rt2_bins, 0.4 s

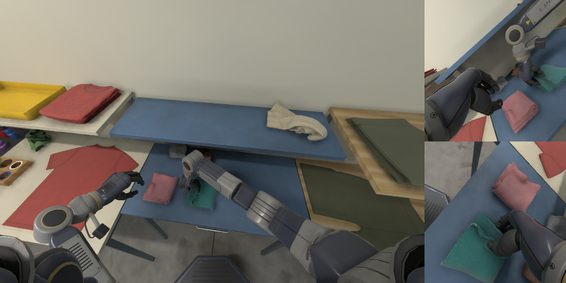R 444 88 834, -7 -42 -90, 15 89 -43, 18, tips 16 31 124, 20 63 126, 4 64 126, -13 64 122, -29 68 111. L 377 281 1011, 37 -20 -91, -80 43 -42, 21, tips 15 -29 124, 21 -64 125, 4 -65 125, -13 -65 122, -28 -67 110. Base. Head 0 48. Camera 112 1 1567, 67 0 -75, 0 -100 0

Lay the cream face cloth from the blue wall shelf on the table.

0 129 134 129 148 125 128 173 128 128 128 129 130 128 127 128 127 128 131 128 129 131 128 128 128 128 128 128 128 199 128 128 128 128 128 128 128 128 128 128 128 128 128 128 128 128 128 128 128 128
